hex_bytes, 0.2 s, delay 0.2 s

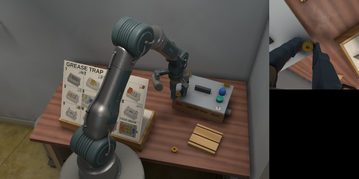R 137 1060 975, 0 100 1, -97 0 -24, 35. Base. Camera 1197, -4 72 69, 100 6 0

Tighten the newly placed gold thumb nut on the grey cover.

83E7F68008047FD41CFF0800800800
